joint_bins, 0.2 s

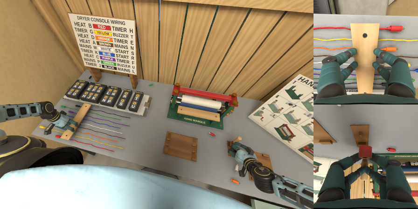R joints 23 79 -87 110 -35 -36 29, 382 -370 875, 72 0 -70, 0 100 0, 9, tips 19 -14 129, 19 12 129, -19 2 129, -19 -7 127. L joints 43 86 -98 72 109 -37 -112, 266 610 856, 0 0 -100, -1 100 0, 35, tips 19 24 129, 19 -27 130, -19 -27 130, -19 24 129. Torso joints 860. Base. Camera 119 18 1548, 53 13 -84, 24 -97 0

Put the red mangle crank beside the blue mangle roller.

128 133 128 162 146 103 105 0 128 130 126 128 126 126 128 127 126 128 129 126 138 152 143 169 100 107 159 46 128 128 128 128 128 128 128 128 128 128 128 128 128 128 128 128
